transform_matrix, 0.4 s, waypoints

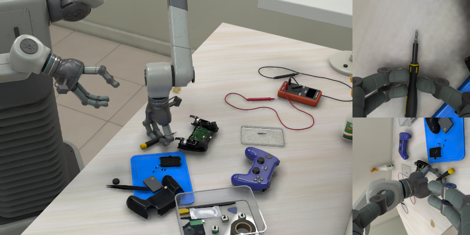R 497 273 965, 33 80 -50, -19 -46 -87, 47, tips 0 -33 146, 12 32 147, -12 32 147. L 498 416 750, 0 0 -100, 96 29 0, 8, tips 0 14 130, 12 -10 131, -12 -11 131. Camera 1587 58 1738, -74 28 -62, 35 94 1
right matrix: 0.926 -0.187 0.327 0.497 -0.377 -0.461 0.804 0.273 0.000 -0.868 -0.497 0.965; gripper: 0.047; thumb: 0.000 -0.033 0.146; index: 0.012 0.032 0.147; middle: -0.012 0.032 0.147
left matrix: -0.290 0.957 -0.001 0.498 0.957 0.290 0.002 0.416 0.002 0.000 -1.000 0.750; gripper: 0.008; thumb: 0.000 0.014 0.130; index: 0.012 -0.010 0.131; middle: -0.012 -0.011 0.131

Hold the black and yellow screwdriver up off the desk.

right matrix: 0.926 -0.188 0.327 0.497 -0.377 -0.461 0.803 0.273 0.000 -0.867 -0.498 0.965
left matrix: -0.290 0.957 -0.001 0.498 0.957 0.290 0.002 0.416 0.002 -0.001 -1.000 0.750; gripper: 0.000; thumb: 0.000 0.005 0.125; index: 0.012 -0.002 0.127; middle: -0.012 -0.003 0.127
